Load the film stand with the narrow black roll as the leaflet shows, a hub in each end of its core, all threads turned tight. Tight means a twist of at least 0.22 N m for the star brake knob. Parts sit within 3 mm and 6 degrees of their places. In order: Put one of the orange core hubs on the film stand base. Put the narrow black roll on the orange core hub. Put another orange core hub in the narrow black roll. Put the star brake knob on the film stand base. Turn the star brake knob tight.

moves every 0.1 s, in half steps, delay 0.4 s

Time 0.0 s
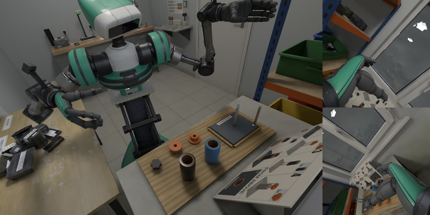C538 R443566343597512521518524404096t515488623i521606624m504606625r487607622l472604602e333603396 L569526392500511401401514501096t515512623i521394624m504394625r487393622l472396602e555603473

hold
Lm500502500
Li498500500m500519499r500511501l500502501
Li496500500m500544485r500542494l502524507
Li495500500m502555462r502563467l506554496
Lm502541456r503551448l507561468
Li498500500m502518469l505539455
Ll501511465
Lm500501494l500499484
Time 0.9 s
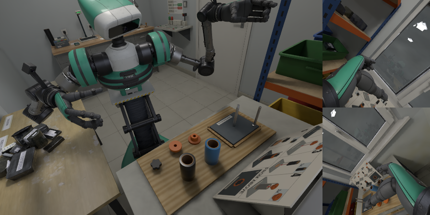C538 R443566343597512521518524404096t515488623i521606624m504606625r487607622l472604602e333603396 L569526392500511401401514501080t515512623i517394624m504439609r488437613l474423609e555603473

Li500501500m500500495r500499495l500499494
L496514496503500500500t500494501i500506501l501500497
L488534492507500501500t500489501i500511501
L480560486511498502500t500488501i500515501
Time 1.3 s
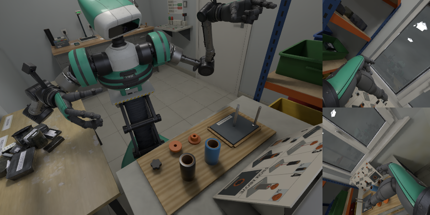C538 R443566343597512521518524404096t515488623i521606624m504606625r487607622l472604602e333603396 L569526392500511401401514501071t515512623i516395624m506457579r490461571l478462564e555603473

L473578482514498502500t500487500i500514500
L470588477516498504500t500487500i500513500
L472590471517498505500t500488500i500506500e481530518
L473592467519498504500t500494500i500504500e484522520
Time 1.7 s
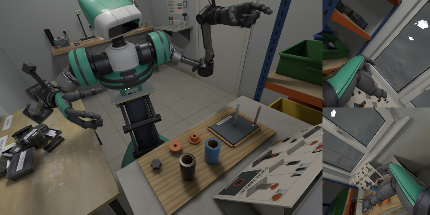C538 R443566343597512521518524404096t515488623i521606624m504606625r487607622l472604602e333603396 L567532390501515401401513501055t515502624i516406625m506457574r490460566l479461560e553606473

L475592465519498504500t500499500e486518517
L473592464519496504500t500493500i500510500m500500499r500500498l500499499e486516512
L470594461519496504500t500499500i500501500m500500501r500500499e489514509
L465592464519498504500t500493500i500507500m500500499l500500499e490512505
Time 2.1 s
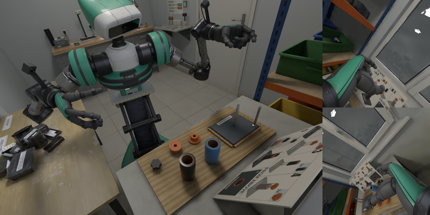C538 R443566343597512521518524404096t515488623i521606624m504606625r487607622l472604602e333603396 L562549385502525403401511501037t515489624i516418625m506457574r490460566l479461560e550612475

L461594466517498505500t500502500i500496500m500500501r500500501l500500501e492512500
L455592472517498505500
L451592476519498504500t500503500
L447590483517498502500
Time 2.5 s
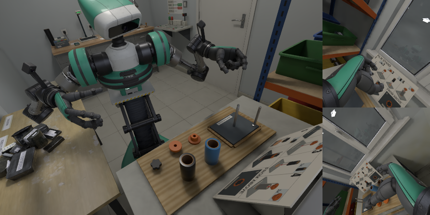C538 R443566343597512521517524404096t515488623i521606624m504606625r487607622l472604602e333603396 L555571377503539408400508500030t515485624i516423625m506457574r490460565l479461559e546616478

L447590489517498502500e484518496
L445590495517498505500e483518498
L443590502517498505500e480520498
L444592507519498504500e476524502
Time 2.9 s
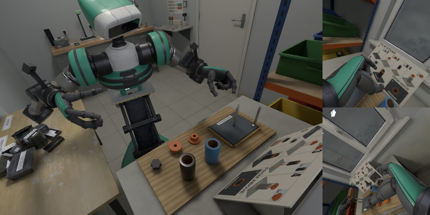C538 R443566343597512521517524404096t515488623i521606624m504606625r487607622l472604602e333603396 L546591372504550413400505499033t515487624i516420625m506457575r490460566l479461560e543620477

L445592512519498504500e475524504
L448588512517498505500e475522506
L454586511516498504500e475520506
L463574507514500502500
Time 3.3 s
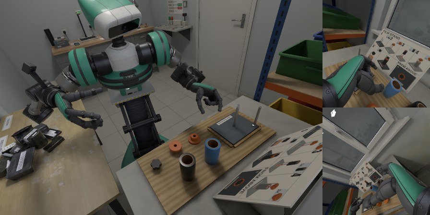C538 R443566343597512521517524404096t515488623i521606624m504606625r487607622l472604602e333603396 L535608372504559419400503498033t515487624i516420625m506457575r490460566l479461560e540623477

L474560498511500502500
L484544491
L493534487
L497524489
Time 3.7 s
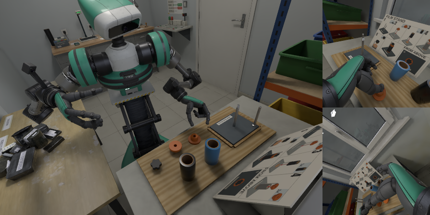C538 R443566343597512521517524404096t515488623i521606624m504606625r487607622l472604602e333603396 L525626374503568426400501496033t515487624i516420625m506457575r490460566l479461560e535628478

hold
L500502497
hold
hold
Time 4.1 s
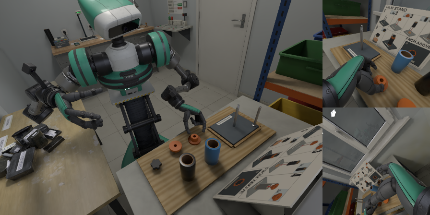C538 R443566343597512521517524404096t515488623i521606624m504606625r487607622l472604602e333603396 L522636372503570429400500496033t515487624i516420625m506457575r490460566l479461560e531630478

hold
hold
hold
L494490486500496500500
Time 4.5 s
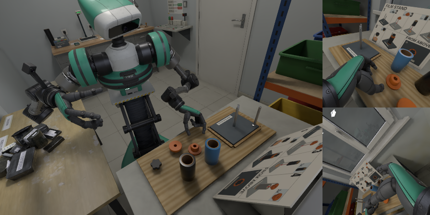C538 R443566343597512521517524404096t515488623i521606624m504606625r487607622l472604602e333603396 L522636371503570429400500496033t515487624i516420625m506457575r490460566l479461560e531631477

L485478469500490500500
L476468453500486500500e469514416
L473466447500486500500
L477478448500488500500
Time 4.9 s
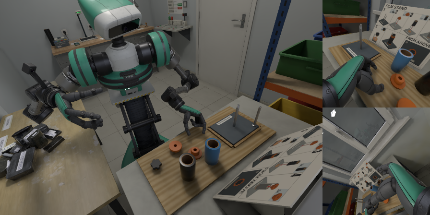C538 R443566343597512521518524404096t515488623i521606624m504606625r487607622l472604602e333603396 L522636371503570429400500495033t515487624i516420625m506457575r490460566l479461560e530631476

L486496454500492500500
L495512465
L501518476
L501516487
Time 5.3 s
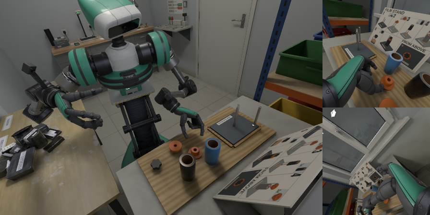C538 R443566343597512521517524404096t515488623i521606624m504606625r487607622l472604602e333603396 L518630362509570429401500487033t515487624i516420625m506457575r490460566l479461560e525633463

L501506493
hold
L500500500
hold
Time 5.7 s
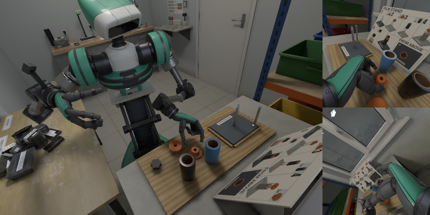C538 R443566343597512521517524404096t515488623i521606624m504606625r487607622l472604602e333603396 L517633355511570430401500484033t515487624i516420625m506457575r490460566l479461560e521634455

hold
L500514492
L501528484
L499532483
L500528489e501500499
L500520494
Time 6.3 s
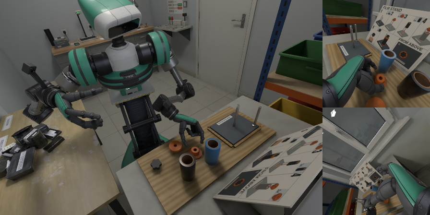C538 R443566343597512521518524404096t515488623i521606624m504606625r487607622l472604602e333603396 L517633354511570430401500484033t515487624i516420625m506457575r490460566l479461560e520634455

hold
L500502500
Lt500496500i500503500
Lt500494500i500505500
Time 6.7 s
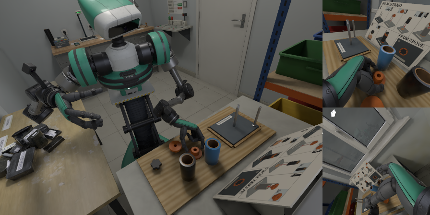C538 R443566343597512521517524404096t515488623i521606624m504606625r487607622l472604602e333603396 L517640351511570430401500484033t515487624i516420625m506457575r490460566l479461560e520634455

hold
Lt500495500i500505500
Lt500496500i500505500
Lt500496500
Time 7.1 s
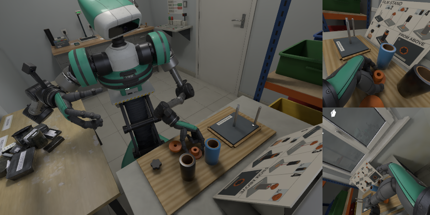C538 R443566343597512521518524404096t515488623i521606624m504606625r487607622l472604602e333603396 L517640351511570430401500484029t515484624i516423625m506457575r490460566l479461560e520634455

Lt500496500i500504500
Lt499496500i499505500
Lt499495500i499500500
Lt500497499i500503499m500500499r500500499l500500499
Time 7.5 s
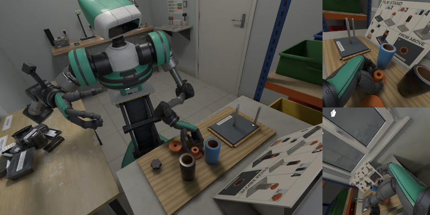C538 R443566343597512521518524404096t515488623i521606624m504606625r487607622l472604602e333603396 L517640351511570430401500484021t515478625i516428625m506457575r490460566l479461560e520634455

Lt501493498i501508498m500500497r500500497l500500498
Lt501490497i501513497l501500497
Li501511498m500500497r500500497
Lt501489498i501511498m500500497r500500497l501500497
Lm500500497r500500497
Lm500500497r500500497l500500498
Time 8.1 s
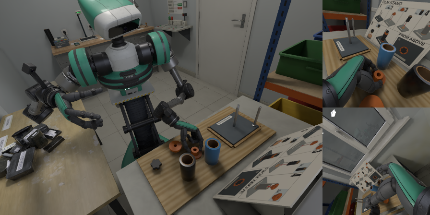C538 R443566343597512521518524404096t515488623i521606624m504606625r487607622l472604602e333603396 L517640351511570430401500484018t515476624i515429625m506457573r490460564l479461559e520634455

Lm500500497r500500497l500500498
L501494501
L501472501m500500497r500499497l500499498
L502442504
L506414514
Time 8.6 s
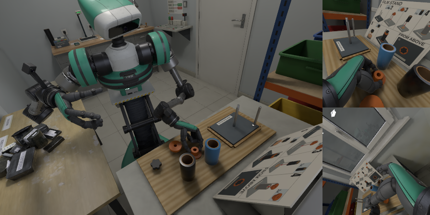C538 R443566343597512521518524404096t515488623i521606624m504606625r487607622l472604602e333603396 L517640351511570430401500484017t515476624i515430625m506457568r490460560l479460555e520634455

L512400528500498500500m500499498r499499499l500499498e518484478
L518396545500496500500e525480482
L526402557500496500500
L536408561500496500500m500499499r500498499e494502497
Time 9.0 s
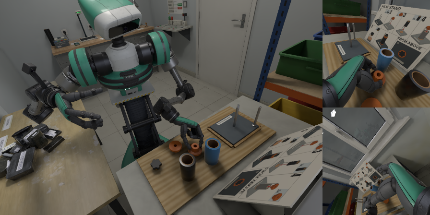C538 R443566343597512521518524404096t515488623i521606624m504606625r487607622l472604602e333603396 L517633352511570430401500485017t515476624i515430625m506456565r491459557l479459552e520634453

L549414559501494499500e452524496
L567432557501492499500e449524499
L584450554500490500500e473514505
L599468546500488500500e483512509
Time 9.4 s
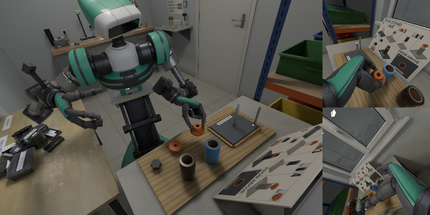C538 R443566343597512521518524404096t515488623i521606624m504606625r487607622l472604602e333603396 L521612362512570430402500483018t515476624i515430625m506455563r490458556l478459551e524630450

R501498501 L609482542500486500500e495506514
L611494536501486499500e512502522
L610498535500488497500e525498526
L600504531500488497500e522498523
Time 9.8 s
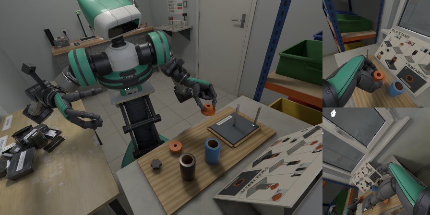C538 R443566343597512521518524404096t515488623i521606624m504606625r487607622l472604602e333603396 L539598374516570431403499477018t515476624i515430625m506455563r490457556l478459551e516634450

L584508524500490500500e518498519
L553514514500494500500
L526520508
L509518503
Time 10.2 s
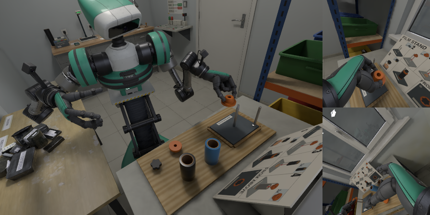C538 R443566343597512521518524404096t515488623i521606624m504606625r487607622l472604602e333603396 L559597381521570432405500470018t515476624i515430625m506455563r490457556l478459551e518634454

L501508501499498499500
L500502500
L500500500
hold
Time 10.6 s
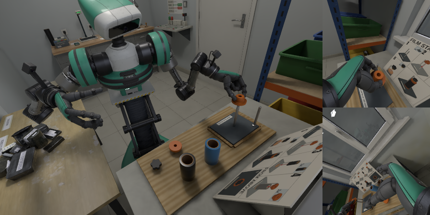C538 R443566343597512521518524404096t515488623i521606624m504606625r487607622l472604602e333603396 L569601383524570433406500467018t515476624i515430625m506455563r490457556l478459551e520635458

hold
L499502501
L499504501t500489498
L497506500
L497506500
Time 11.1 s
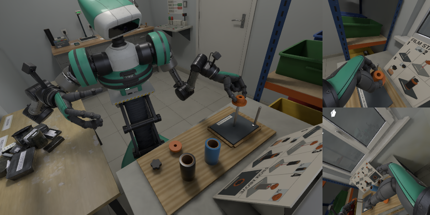C538 R443566343597512521517524404096t515488623i521606624m504606625r487607622l472604602e333603396 L569602383524570433406500466018t515476624i515430625m506455563r490457556l478459551e519635459

L499508501
L501508501
L500508500
L500506500
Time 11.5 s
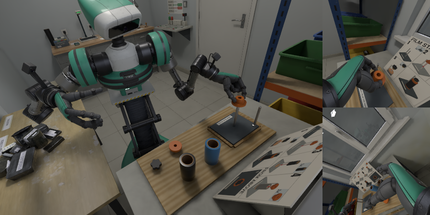C538 R443566343597512521518524404096t515488623i521606624m504606625r487607622l472604602e333603396 L568603383524570433406500466018t514476624i515430625m506455563r490457556l478459551e519636459

L500506500
L500506500
hold
L499502501
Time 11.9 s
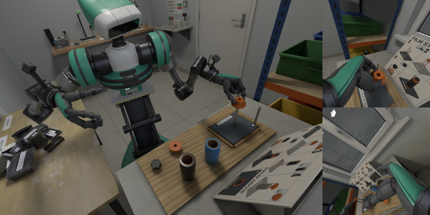C538 R443566343597512521518524404096t515488623i521606624m504606625r487607622l472604602e333603396 L568605383524570433406500466018t514476624i515430625m506455563r490457556l478459551e518637461

hold
hold
hold
L500528500
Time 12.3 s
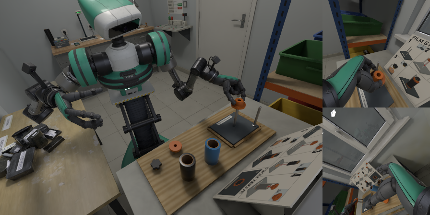C538 R443566343597512521518524404096t515488623i521606624m504606625r487607622l472604602e333603396 L568605383524570433406500466018t514476624i515430625m506455563r490457556l478459551e517637461

L500558500
L500582500e471518555
L499590501e471514560
L499592501
L499580501
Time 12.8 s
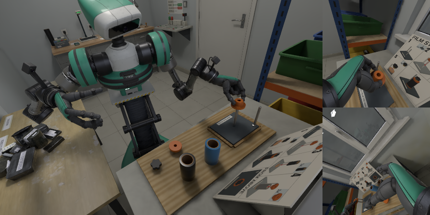C538 R443566343597512521518524404096t515488623i521606624m504606625r487607622l472604602e333603396 L568609383524570433406500466018t514475624i515430625m506455563r490457556l478459551e514639465

L499558501
L499534501
L499522501
L500518500
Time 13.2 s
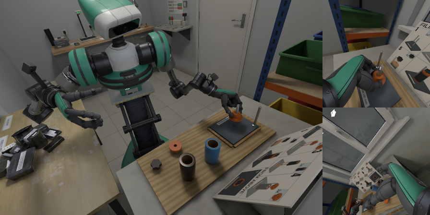C538 R443566343597512521518524404096t515488623i521606624m504606625r487607622l472604602e333603396 L569627383524570433406500466018t514475624i515430625m506455563r490457556l478459551e508641476

L500514500
hold
hold
hold
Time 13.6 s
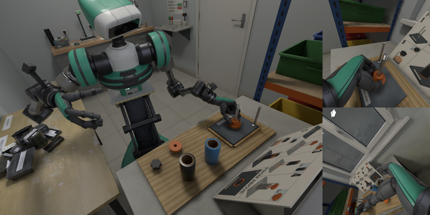C538 R443566343597512521517524404096t515488623i521606624m504606625r487607622l472604602e333603396 L568634383525570433406500466018t514475624i515430625m506455563r490457556l478459551e506641478

hold
hold
L499498501
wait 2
Lt501493498i502509498
Lt500497500i500503500
Lt500501500i500499500
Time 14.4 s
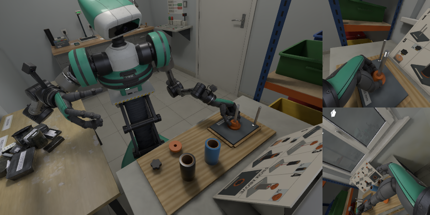C538 R443566343597512521517524404096t515488623i521606624m504606625r487607622l472604602e333603396 L568636383525570433406500466018t514475624i515430625m506455563r490457556l478459551e505642479

Lt500501500
Lt500502500i500498500
Lt500502500i500498500
Lt500505500i500495500m500501502r500501501l500501501
Li500497500m500501505r500501502l501503503
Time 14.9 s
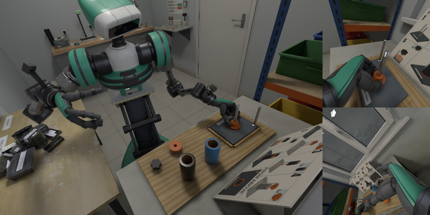C538 R443566343597512521518524404096t515488623i521606624m504606625r487607622l472604602e333603396 L568636383525570433406500466020t514476625i515428626m506455563r490457556l478459551e505642479

Li500499500m500500506r500502506l500502505
Lt501502500m500500506r500501504
L500496503t501502500i500499500m500500506r500503504l500500503
L495484514t500507500i500493500m500501505r500501505l500499503
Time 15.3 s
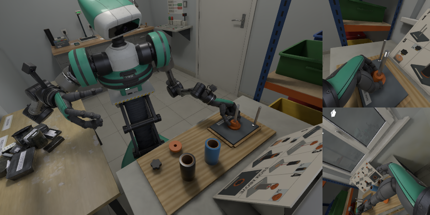C538 R443566343597512521518524404096t515488623i521606624m504606625r487607622l472604602e333603396 L568636383525570433406500466024t514479624i515425626m506455563r490457556l478459551e505642479

L490468531t500511500i500489500e505498518
L484450543l501500502
L483440547m500500501
L486444539l501500501
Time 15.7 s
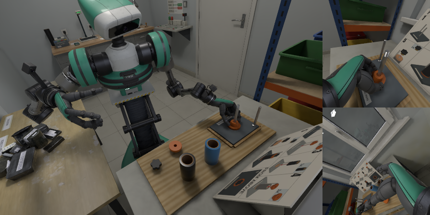C538 R443566343597512521517524404096t515488623i521606624m504606625r487607622l472604602e333603396 L568636384525570433406500466028t515483624i515423626m506456572r490460562l478461556e505642480

L490460529l500500501
L495478517
L497490509
L500496503
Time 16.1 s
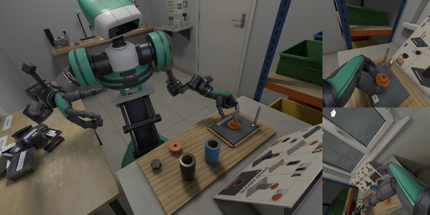C538 R443566343597512521518524404096t515488623i521606624m504606625r487607622l472604602e333603396 L565625393525570433406500466043t515493624i515413626m506456574r490460566l479461559e506641483

L500498500
hold
hold
hold
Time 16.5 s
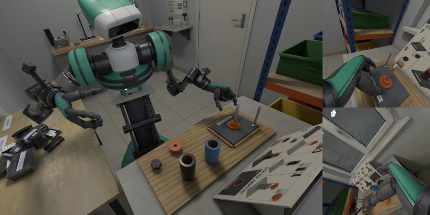C538 R443566343597512521518524404096t515488623i521606624m504606625r487607622l472604602e333603396 L564621396524570433406500466044t515493624i515413626m506456574r490460566l479461559e506641483

hold
Lt500502500i501497500m500500504r500500501
Lt500508500i503491500m499499520r500501514l501502506
Lt500514500i505486500m498472544r498489539l501500525
Lt500516498i505488499m498446544r497459553l497477545
Li504491498m499447527r496433539l492442538
Lm500463507r499450516l492438517
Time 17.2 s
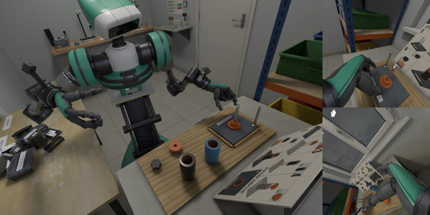C538 R443566343597512521518524404096t515488623i521606624m504606625r487607622l472604602e333603396 L564621396524570433406500466045t515494624i515411626m506457577r490460567l479461560e506641483

Lm500483500r501472500l496462499
Lr501490498l500486495
Ll501494497
hold
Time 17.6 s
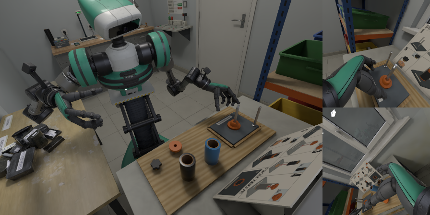C538 R443566343597512521518524404096t515488623i521606624m504606625r487607622l472604602e333603396 L564621396524570433406500466093t515511623i521399626m504405625r487410624l474424609e506641483

hold
L481496485500504500500t500490502i500501500m500504500r500504500l500503502
L461490466499506499500t500488502i500506500m500510500r500510500l500508504e505500480
L440486447496508499500i500508499m500513500r500512500l500509505e503502467
